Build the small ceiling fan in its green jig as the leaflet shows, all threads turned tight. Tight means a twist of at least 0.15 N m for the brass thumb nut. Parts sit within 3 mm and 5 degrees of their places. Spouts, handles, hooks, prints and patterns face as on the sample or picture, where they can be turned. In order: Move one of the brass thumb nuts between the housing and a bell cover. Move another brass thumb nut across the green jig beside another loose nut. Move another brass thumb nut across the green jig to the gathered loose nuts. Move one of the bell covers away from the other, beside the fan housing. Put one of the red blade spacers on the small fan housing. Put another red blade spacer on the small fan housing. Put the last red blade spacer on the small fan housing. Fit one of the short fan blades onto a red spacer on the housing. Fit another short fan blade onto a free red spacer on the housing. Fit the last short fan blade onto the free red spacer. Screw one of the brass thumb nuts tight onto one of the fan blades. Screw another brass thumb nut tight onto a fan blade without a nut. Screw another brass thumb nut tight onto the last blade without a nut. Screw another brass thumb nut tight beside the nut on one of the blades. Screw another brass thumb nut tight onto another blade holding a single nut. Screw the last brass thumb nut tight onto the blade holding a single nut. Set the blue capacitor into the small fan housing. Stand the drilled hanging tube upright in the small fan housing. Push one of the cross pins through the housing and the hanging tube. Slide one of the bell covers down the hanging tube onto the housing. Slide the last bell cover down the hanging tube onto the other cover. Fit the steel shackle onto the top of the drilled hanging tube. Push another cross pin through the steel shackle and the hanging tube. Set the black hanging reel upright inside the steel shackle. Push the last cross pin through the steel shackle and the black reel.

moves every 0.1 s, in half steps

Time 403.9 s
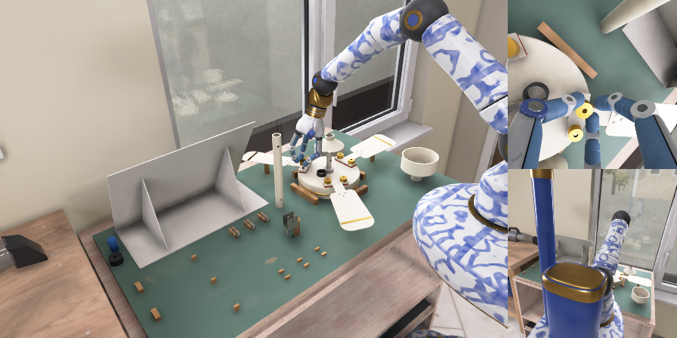C531 R525653513469595489425483565017t500481646i511506643m484509646e589547472

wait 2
R500500500
R498502499
R498506499501498498500
R500508500
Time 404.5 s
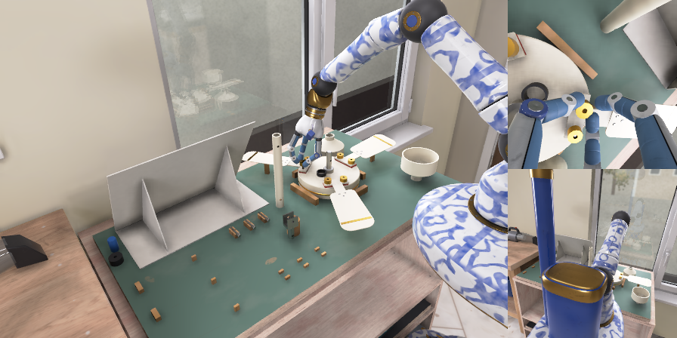C531 R524654513470595489425484564017t500481646i511506643m484509646e588547472

R500510500500500500500
R500510500
R500510500
R500510500
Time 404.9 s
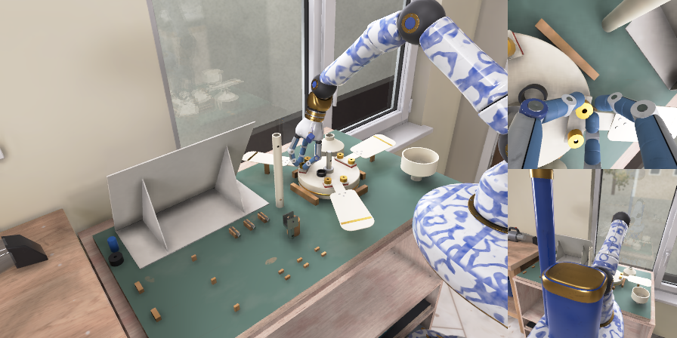C531 R524656513470595489425484564017t500481646i511506643m484509646e588548473

hold
R500500500
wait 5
Rm505494497
R501500498t500503499m502497499
Rt500499500m499500500
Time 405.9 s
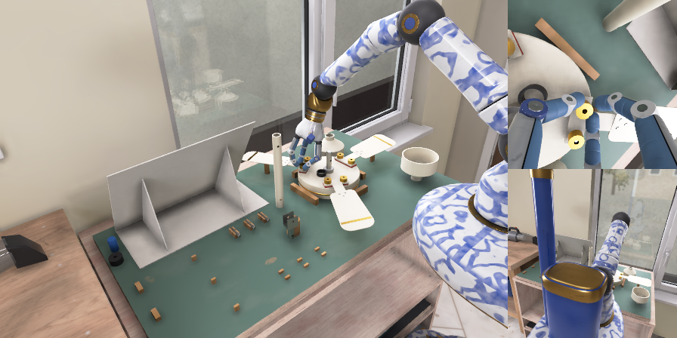C531 R524657513470595489425484564018t500481646i511506643m484510647e588548473

Ri501501500m499500500
Rt500498500i502501500m499500500
R500500500t500497500i503502500m498500500
Rt500497500i503502500m497501500
hold
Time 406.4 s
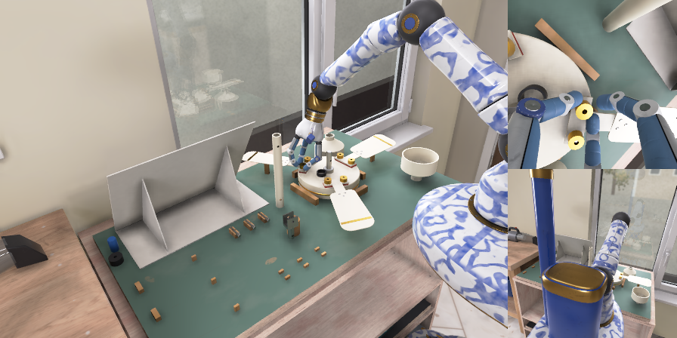C531 R524657513470595489425484564024t500477646i513507643m482511647e588548473

hold
R500500500501500496500i503502501m498501499
R502500501503500493500i505503502m499501499
R502500501505500487500i505503503m499500500
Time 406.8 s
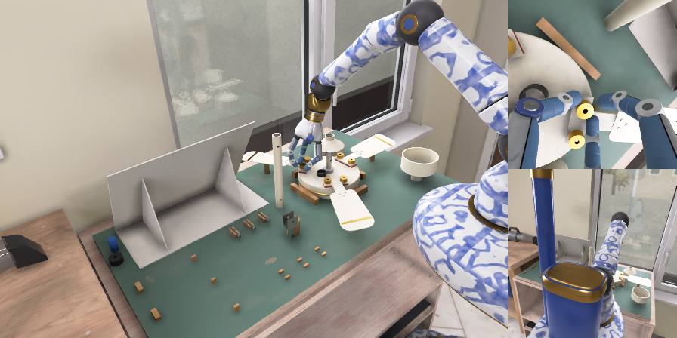C531 R525657513473596490425485564028t500476646i516509644m480512646e587548472

R502500501507500481500t500499500i504503502
R502500501509500478500i503502502
R504500501509500476500i502501501
R504500501509500478500
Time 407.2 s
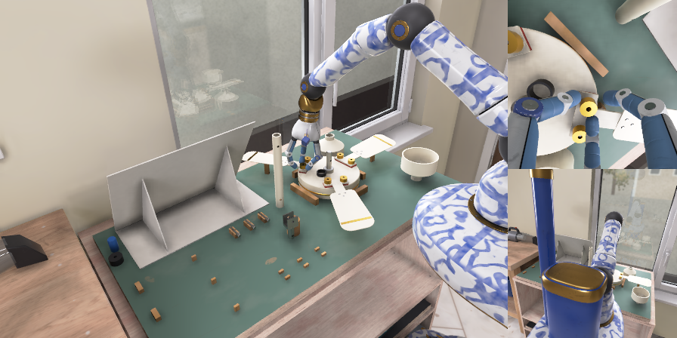C531 R525657513487599495423493563032t500476646i520512647m479512647e579549467

R502500501507500481500
R502500501506500485500
R502500501506500490500
R502500501505500493500
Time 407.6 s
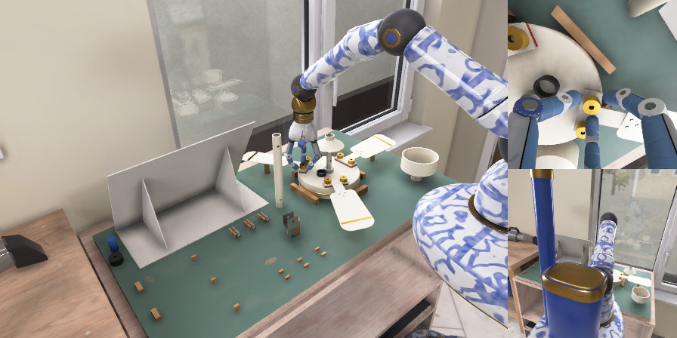C531 R526657514498600500423498563032t500476646i521512647m479512647e574551464

hold
hold
Ri499500500
Rt500505500i496497500m505497500
Rt500510500m509495500
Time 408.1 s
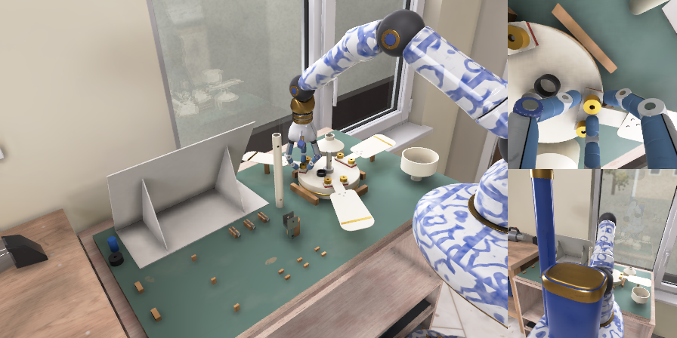C531 R526657514499600501423499563031t500476646i520512647m480512647e574551463

Ri496497500m504498500
Rt500504501i495498500m505497500
Rt500499500i495498500m501500500
Rt500504498i495498497m506497497
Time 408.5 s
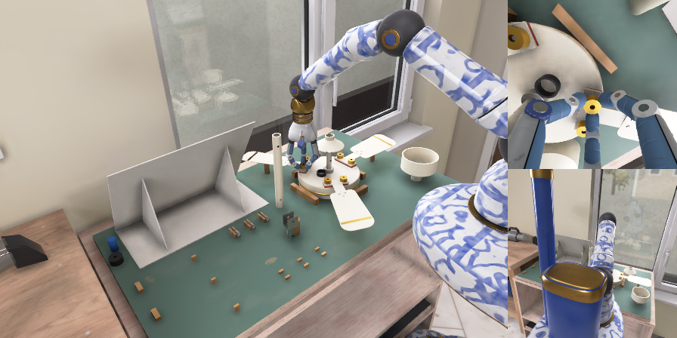C531 R526657514499600501423499563019t500482647i515509647m485509647e574551463

Rt500511495i489494493m513493493
Rt500515493i485491490m517490490
Ri485491491m517490490
Ri485491491
Ri484491491m517489490
Rt500514493m517489489
Ri483491490
R500500500500528500500t500515492m518488488
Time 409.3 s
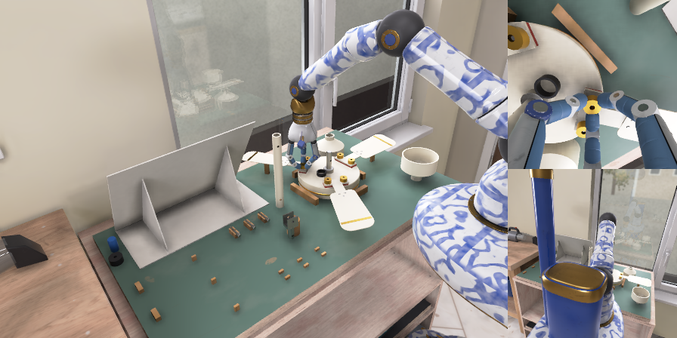C531 R526657514499600501423499563015t500485646i514507646m487508646e574551463

R500500500500570500500
R501498498500598500500
R501498498500608500500
R500500500500608500500
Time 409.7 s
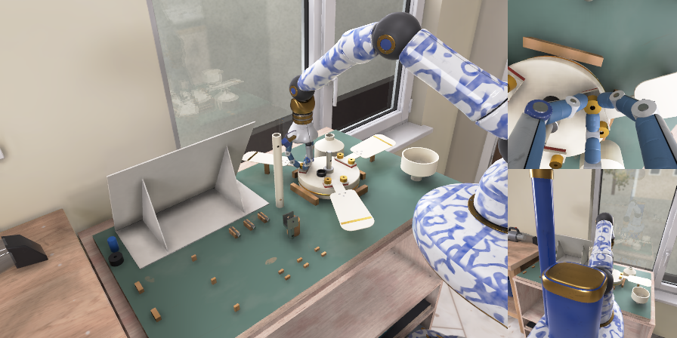C531 R526657514500600501466499594015t500485646i514507646m487508646e570552459

R500500500500608500500
R501498498500608500500
R501498498500610500500
R501500498500608500500
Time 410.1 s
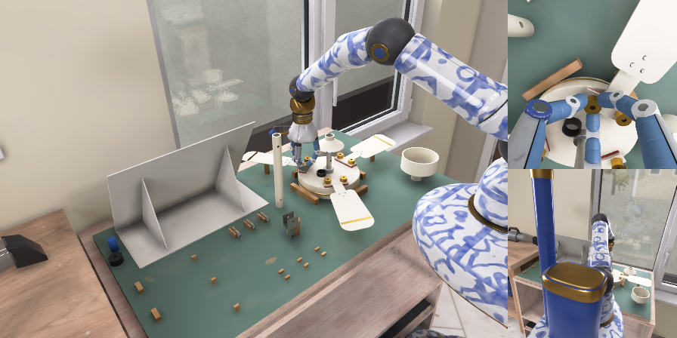C531 R526657514499600501543500590015t500485646i514507646m487508646e566554455

R501498498500608500500
R501498498500608500500i482491489m517486488
R501500498500606500500
R501498498500606500500
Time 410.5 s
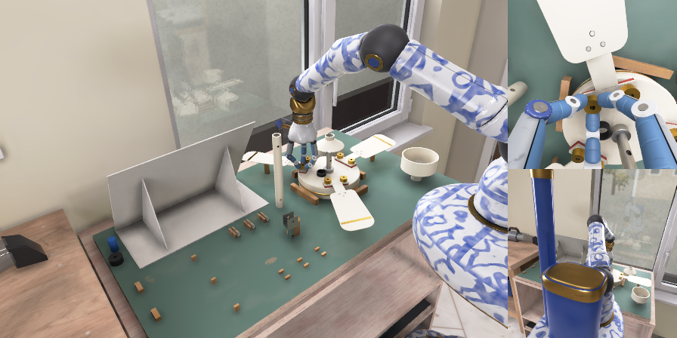C531 R526657514499600501595501532015t500485646i515507646m487508646e562556451

R501498498500608500500i483492490m517487489
R499500497500608500500t500507497i491496496m508494495
R499498497500608500500t500499500i500499500m501500500
R499498497498580499500i501500500m499500500
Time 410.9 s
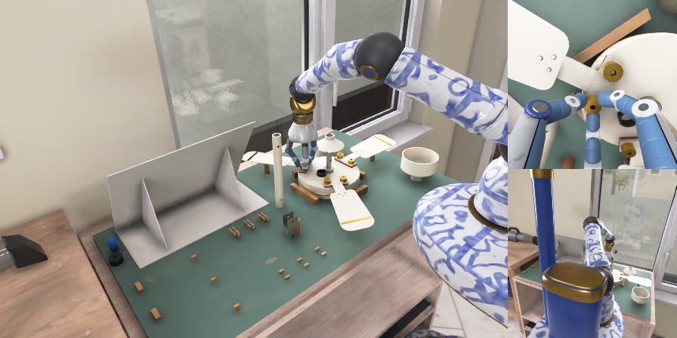C531 R526657513499600501589501455016t500485646i515507646m487509646e559559447

R501500498499538497500t500499500i501501500m498500500
Rt500499499i500502499m497500499
R500500500500500500500t500498499i500502499
Rm498501500
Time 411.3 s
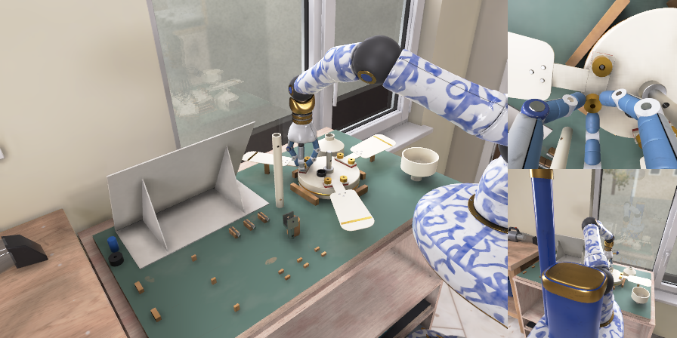C531 R526657513500600500574500433021t500482646i518508646m485509646e558560447

R502500501500470500500e502498501
R502500501500426500500
R500500500500398500500
R500498500500390500500m499501500
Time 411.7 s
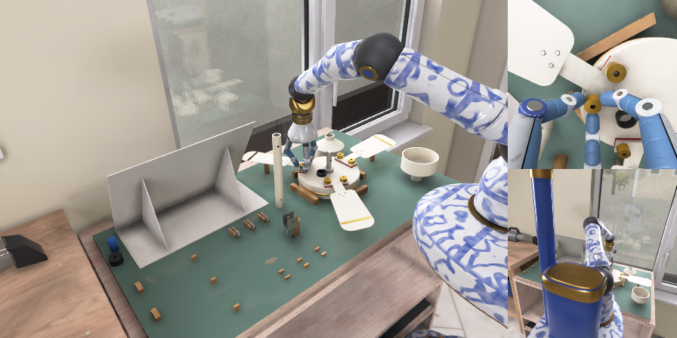C531 R526658513500600500593500462023t500481645i518509646m484510646e559558448

R500500500500388500500t500499501i500501501m498501501
R500500500499388502500t500498501i501501501
R500500500499386502500
R502498501500388500500
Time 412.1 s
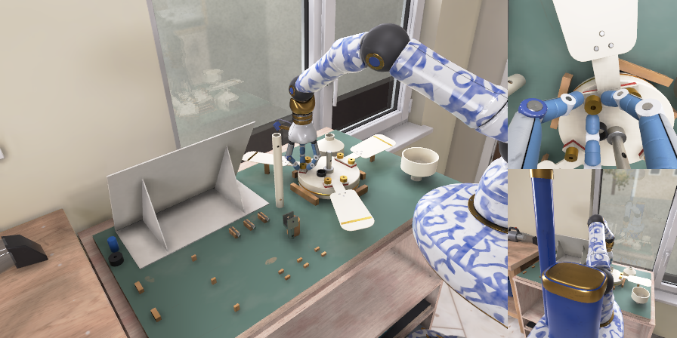C531 R526658513500600500591500542025t500480646i518510646m482511647e564555453

R502498501500388500500
R500500500500388500500
R500500500499386502500i500501500
R500500500499386502500
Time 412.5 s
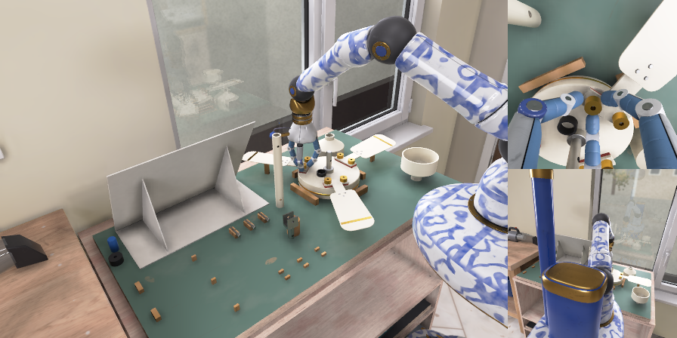C531 R526658513499600501520499598026t500479646i518510646m482511647e568553457

R502500501500388500500e517496517
R500498500500390500500
R500498500500386500500
R500500500500388500500
